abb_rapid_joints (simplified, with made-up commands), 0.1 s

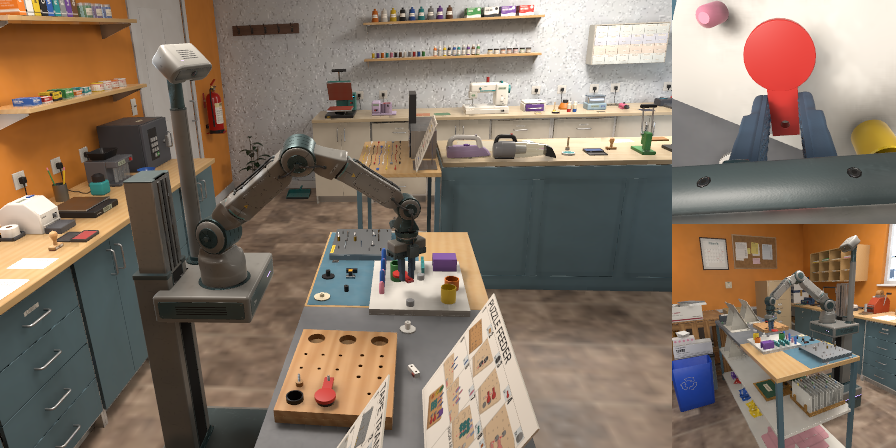R joints 17 44 25 87 -22 54 -106, 640 -5 95, 0 -1 -100, 86 51 0, 21. Torso joints 532. Base. Camera 592 -1513 814, -10 94 -34, 99 9 -4
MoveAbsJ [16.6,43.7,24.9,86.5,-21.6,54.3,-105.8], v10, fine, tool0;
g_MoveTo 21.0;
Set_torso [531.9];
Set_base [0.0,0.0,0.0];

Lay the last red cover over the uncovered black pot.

MoveAbsJ [18.0,41.0,23.2,88.6,-19.3,54.2,-100.2], v200, fine, tool0;
g_MoveTo 11.2;
